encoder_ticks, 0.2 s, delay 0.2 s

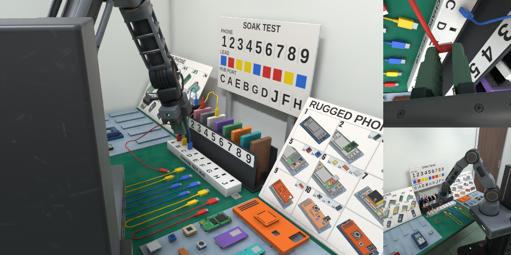R joints 36 26 122 -23 16 -72, 400 -274 933, 18 -26 -95, 82 -50 29, 15. Torso joints 548. Base. Camera -461 -154 1307, 90 -16 -39, -18 -98 0
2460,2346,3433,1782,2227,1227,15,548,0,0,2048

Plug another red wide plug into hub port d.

2544,2388,3392,2295,2246,822,0,548,0,0,2048
